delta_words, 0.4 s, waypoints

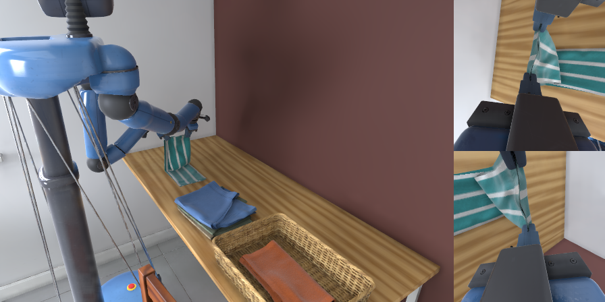R -222 603 1643, -26 85 46, -41 -53 74, 3. L -327 598 1586, 18 75 64, 41 53 -74, 2. Base. Camera 805, 0 39 92, 100 0 0

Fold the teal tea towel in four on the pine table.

R right 17 down 5 near 31 tipnear 1 close 2 L right 17 down 5 near 31 tipnear 1 tipright 1 close 2 B500500500
